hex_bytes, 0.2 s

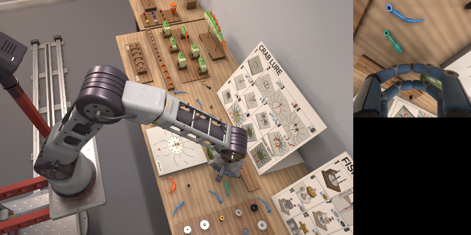R 186 901 408, 8 99 15, -89 0 46, 1, tips 18 -9 131, 18 9 131, -18 6 130, -18 -6 130. Camera 929, 1 82 58, 100 -1 0

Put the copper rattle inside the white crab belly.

7F78007C0800800800FFF800800800800800800800800800800800800
